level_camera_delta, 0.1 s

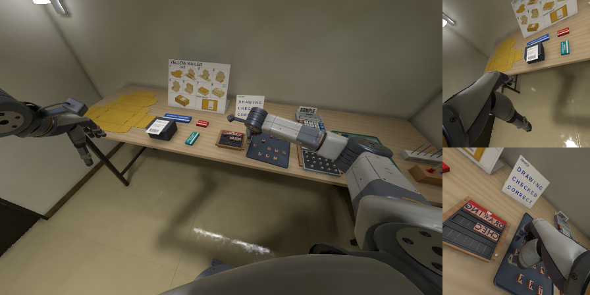R 146 519 552, 0 100 0, 30 0 95, 20, tips 15 23 124, 15 72 125, 6 44 74, -10 40 66, -22 39 60. L -374 316 303, 0 100 0, 26 0 -96, 96, tips 15 12 123, 21 -106 124, 4 -106 125, -13 -107 122, -28 -104 102. Base. Camera 573, 0 73 69, 100 0 0

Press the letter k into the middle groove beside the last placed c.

R528512498t500500500i500499500m500500500r500500500l500500500 L500500500 B500500500
